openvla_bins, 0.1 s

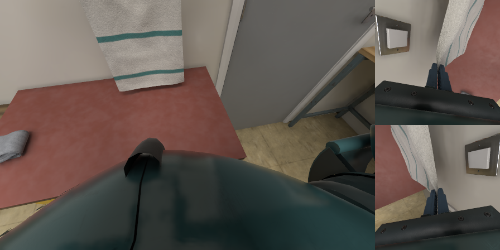R -30 -425 330, -11 12 99, -17 -98 10, 4. L -268 -387 301, -9 12 99, 19 98 -10, 4. Base. Camera 674, 0 -56 -83

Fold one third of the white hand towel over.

128 128 128 128 128 128 0 128 128 128 128 128 128 0 128 128 128
